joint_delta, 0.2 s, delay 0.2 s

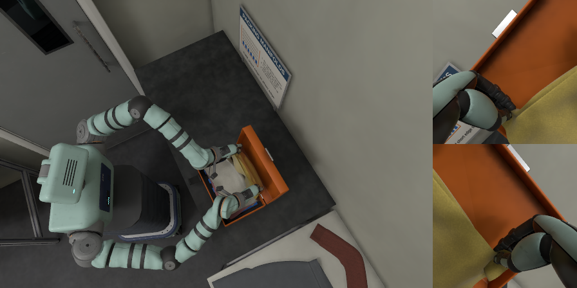R joints 77 30 -37 68 55 -62 41, 735 -69 182, 37 14 -92, 86 33 40, 0, tips 12 37 104, 18 46 106, 4 45 106. L joints 131 32 -127 83 -133 69 -87, 672 97 209, 37 14 -92, -86 -33 -39, 0, tips 8 -40 101, 17 -44 104, 3 -53 104. Torso joints 225. Base. Camera 627 -246 1319, -3 33 -94, 99 -10 -7

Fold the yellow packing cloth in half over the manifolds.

R481512501533506486509500t502511496i498490496m500495498 L502497497529486511528500t508482490i499514492m500508497 B500500500
